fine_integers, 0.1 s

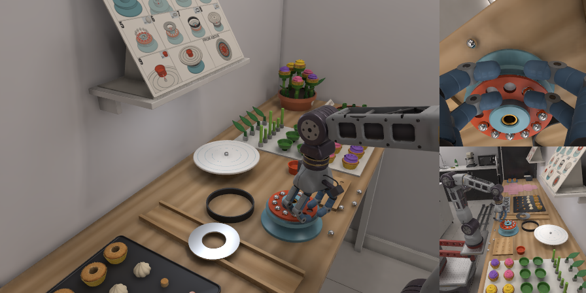R 607 -82 76, 0 0 -100, 50 87 0, 22, tips 19 -19 131, 18 19 130, -18 20 130, -18 -20 130. Camera 412 624 652, 48 -74 -47, -84 -54 -2
60687,-8155,7608,-8128,-30342,-62,2170,1882,-1900,13052,1842,1870,13042,-1842,1955,13027,-1842,-1978,13039

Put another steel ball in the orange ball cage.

56249,-10322,5708,-7064,-30605,-62,2249,1881,-1839,13037,1842,1852,13025,-1842,1948,13027,-1842,-1968,13042
